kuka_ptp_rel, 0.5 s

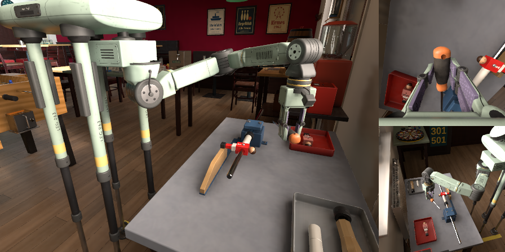R joints -57 104 81 98 76 96 25, 732 61 906, 1 0 -100, -92 -39 -1, 32. Torso joints 593. Base. Camera 700 -639 1177, -39 85 -36, 91 41 -1

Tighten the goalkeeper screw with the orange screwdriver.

PTP_REL {A1 -2.65, A2 -1.80, A3 -3.55, A4 4.17, A5 -2.33, A6 1.90, A7 39.15}
GRIP(0.3)
